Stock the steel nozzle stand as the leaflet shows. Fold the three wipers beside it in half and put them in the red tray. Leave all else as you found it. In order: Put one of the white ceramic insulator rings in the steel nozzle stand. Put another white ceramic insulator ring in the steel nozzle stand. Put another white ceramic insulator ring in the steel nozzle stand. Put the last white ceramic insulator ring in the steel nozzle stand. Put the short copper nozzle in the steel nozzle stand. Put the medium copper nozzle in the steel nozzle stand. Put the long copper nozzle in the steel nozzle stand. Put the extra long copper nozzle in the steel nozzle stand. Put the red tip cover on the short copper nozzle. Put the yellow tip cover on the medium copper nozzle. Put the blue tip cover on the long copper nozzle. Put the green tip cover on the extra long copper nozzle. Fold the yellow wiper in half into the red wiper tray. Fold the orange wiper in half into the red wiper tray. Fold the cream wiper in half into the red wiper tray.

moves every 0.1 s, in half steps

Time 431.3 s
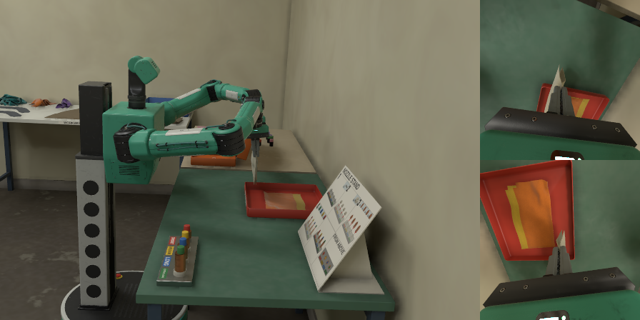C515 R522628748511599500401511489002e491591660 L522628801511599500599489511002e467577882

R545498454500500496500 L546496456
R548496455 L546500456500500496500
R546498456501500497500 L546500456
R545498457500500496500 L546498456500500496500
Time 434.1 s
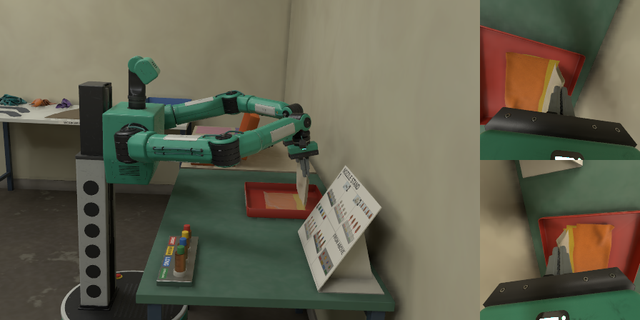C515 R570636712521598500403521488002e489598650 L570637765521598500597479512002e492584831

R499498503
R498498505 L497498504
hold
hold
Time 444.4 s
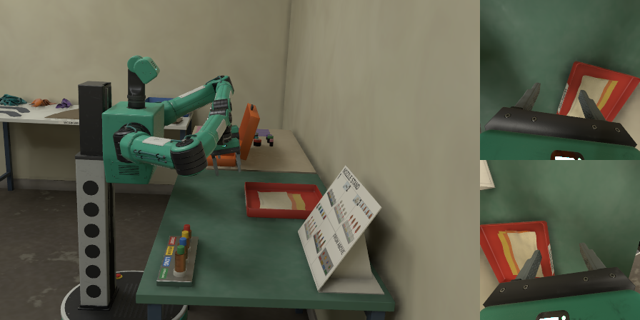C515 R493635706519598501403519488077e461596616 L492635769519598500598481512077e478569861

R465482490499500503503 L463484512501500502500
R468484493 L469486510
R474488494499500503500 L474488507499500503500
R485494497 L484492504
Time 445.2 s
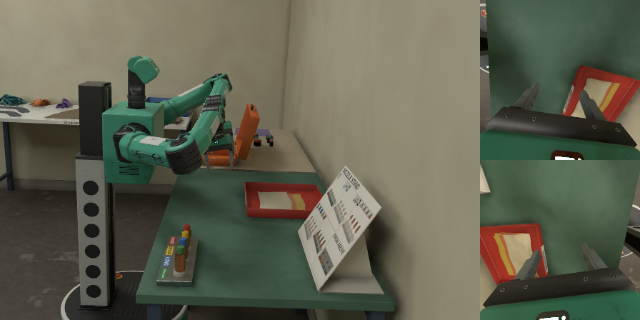C515 R486631704517599500402517488080e458595613 L485632771518598500598482512080e476567864

hold
hold
hold
hold
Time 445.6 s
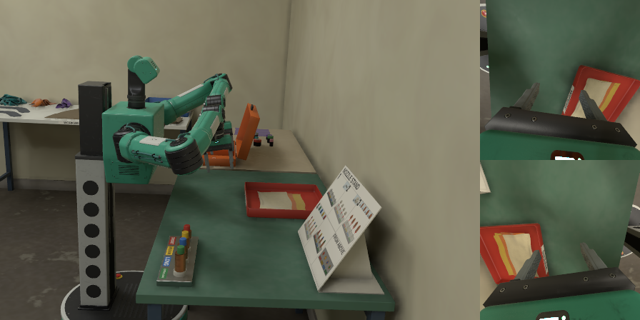C515 R486631704517599500402517488080e458595614 L485632771518598500598482512080e476567864

hold
hold
hold
hold
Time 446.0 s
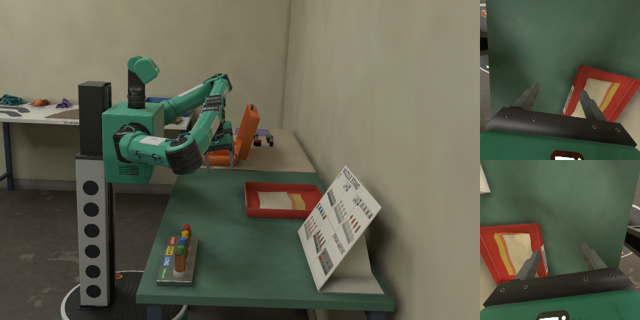C515 R486631704517599500402517488080e458595614 L485632771518598500598482512080e476567864

done
